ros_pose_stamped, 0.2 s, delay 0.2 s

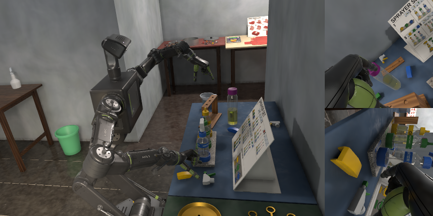R 425 -226 858, 76 -4 -65, 5 100 0, 68, tips 15 -10 124, 15 103 124, 6 43 74, -10 40 66, -22 40 59. L 450 290 1119, 10 -2 -99, -97 21 -11, 64, tips 15 7 125, 15 -100 125, 6 -44 74, -10 -40 66, -22 -39 59. Base. Camera 507 -1240 1642, -19 89 -41, 98 16 -11
right_pose: {position: {x: 0.4252, y: -0.2256, z: 0.8582}, orientation: {x: 0.021, y: 0.909, z: -0.011, w: 0.417}}
right_gripper: {position: 0.0680}
right_thumb: {thumb_x: 0.0149, thumb_y: -0.0097, thumb_z: 0.1237}
right_index: {index_x: 0.0150, index_y: 0.1032, index_z: 0.1245}
right_middle: {middle_x: 0.0061, middle_y: 0.0434, middle_z: 0.0740}
right_ring: {ring_x: -0.0098, ring_y: 0.0399, ring_z: 0.0659}
right_little: {little_x: -0.0217, little_y: 0.0395, little_z: 0.0593}
left_pose: {position: {x: 0.4503, y: 0.2904, z: 1.1187}, orientation: {x: -0.627, y: 0.777, z: -0.042, w: 0.032}}
left_gripper: {position: 0.0638}
left_thumb: {thumb_x: 0.0147, thumb_y: 0.0068, thumb_z: 0.1246}
left_index: {index_x: 0.0147, index_y: -0.1002, index_z: 0.1254}
left_middle: {middle_x: 0.0063, middle_y: -0.0437, middle_z: 0.0740}
left_ring: {ring_x: -0.0098, ring_y: -0.0398, ring_z: 0.0660}
left_little: {little_x: -0.0215, little_y: -0.0392, little_z: 0.0593}
base: {forward: 0.0000, left: 0.0000, turn_left: 0.000}

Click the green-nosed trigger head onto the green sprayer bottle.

right_pose: {position: {x: 0.4420, y: -0.2265, z: 0.8197}, orientation: {x: 0.022, y: 0.909, z: -0.013, w: 0.416}}
right_gripper: {position: 0.0676}
right_thumb: {thumb_x: 0.0150, thumb_y: -0.0097, thumb_z: 0.1234}
right_index: {index_x: 0.0150, index_y: 0.1025, index_z: 0.1244}
right_middle: {middle_x: 0.0061, middle_y: 0.0435, middle_z: 0.0739}
right_ring: {ring_x: -0.0099, ring_y: 0.0399, ring_z: 0.0658}
right_little: {little_x: -0.0215, little_y: 0.0395, little_z: 0.0594}
left_pose: {position: {x: 0.4506, y: 0.2904, z: 1.1185}, orientation: {x: -0.627, y: 0.777, z: -0.042, w: 0.032}}
left_gripper: {position: 0.0633}
left_thumb: {thumb_x: 0.0146, thumb_y: 0.0069, thumb_z: 0.1247}
left_index: {index_x: 0.0147, index_y: -0.1003, index_z: 0.1257}
left_middle: {middle_x: 0.0063, middle_y: -0.0437, middle_z: 0.0741}
left_ring: {ring_x: -0.0098, ring_y: -0.0399, ring_z: 0.0661}
left_little: {little_x: -0.0214, little_y: -0.0392, little_z: 0.0593}
